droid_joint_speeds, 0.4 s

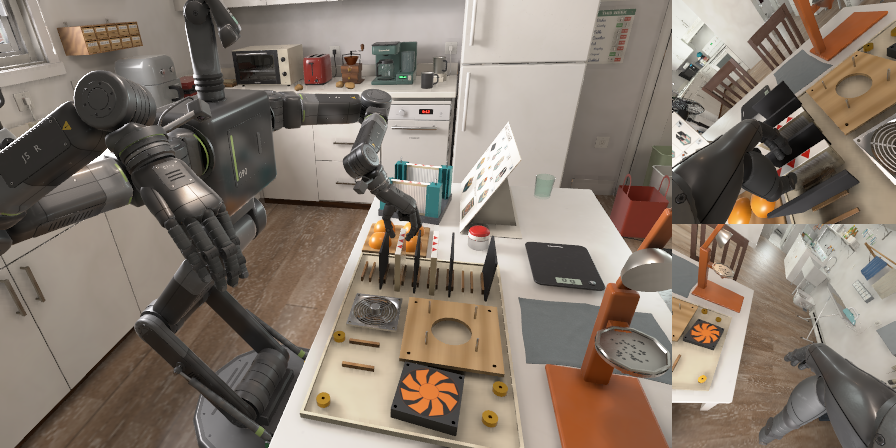R joints 90 108 -50 129 90 -92 41, 275 -457 1159, 0 0 -100, 94 -34 0, 96, tips 15 -12 123, 21 106 124, 4 106 125, -13 107 122, -28 104 102. L joints 86 39 -103 124 39 -82 97, 427 113 896, 0 1 -100, -100 -7 0, 26, tips 15 -26 124, 24 -67 125, 6 -67 126, -10 -40 66, -21 -39 60. Torso joints 307. Base. Camera 600 -840 1452, -31 83 -47, 95 32 -6

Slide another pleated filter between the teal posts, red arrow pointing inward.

[0.00, 0.00, 0.00, 0.00, 0.00, 0.00, 0.00, 0.00, 0.000, 0.000, 0.000, 0.000, 0.000, 0.000, 0.000, 0.000, 0.000, 0.000, 0.000, 0.000, 0.000, 0.000, 0.000, -0.11, -0.01, -0.04, -0.06, -0.11, 0.06, 0.03, 0.72, 0.000, 0.000, 0.000, 0.000, 0.000, 0.000, 0.000, 0.000, 0.000, 0.000, 0.000, 0.000, 0.000, 0.000, 0.000, 0.000, 0.000, 0.000, 0.000]
